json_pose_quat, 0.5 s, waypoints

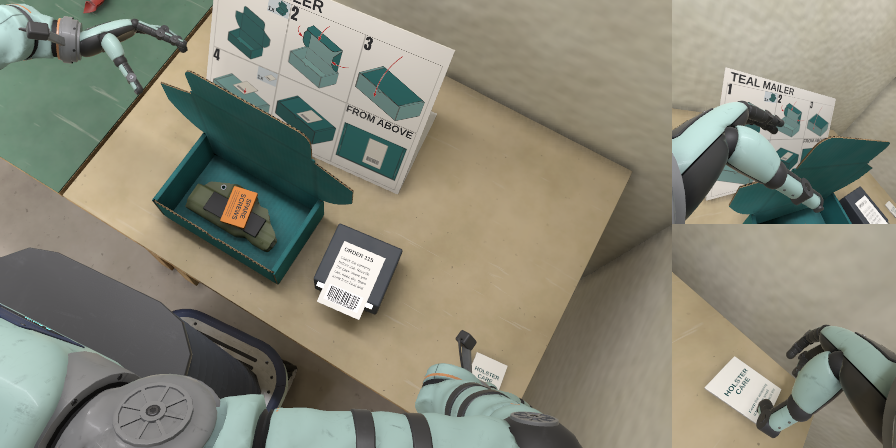R 263 -561 67, 25 7 -97, 2 -100 -6, 39, tips 13 4 97, 13 75 97, 5 36 62. L 462 100 278, -17 -93 -32, -99 15 8, 81, tips 13 10 103, 18 -89 104, 3 -89 105. Camera 105 -354 1050, 30 13 -95, 42 -91 1
{"right": {"position": [0.263, -0.561, 0.067], "rotation": [0.032, -0.991, -0.004, -0.128], "gripper": 0.039, "thumb": [0.013, 0.004, 0.097], "index": [0.013, 0.075, 0.097], "middle": [0.005, 0.036, 0.062]}, "left": {"position": [0.462, 0.100, 0.278], "rotation": [0.463, 0.548, -0.601, 0.353], "gripper": 0.081, "thumb": [0.013, 0.010, 0.103], "index": [0.018, -0.089, 0.104], "middle": [0.003, -0.089, 0.105]}}

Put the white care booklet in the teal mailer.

{"right": {"position": [0.279, -0.555, 0.001], "rotation": [0.030, -0.991, -0.005, -0.130], "index": [0.012, 0.075, 0.097]}, "left": {"position": [0.462, 0.101, 0.278]}}
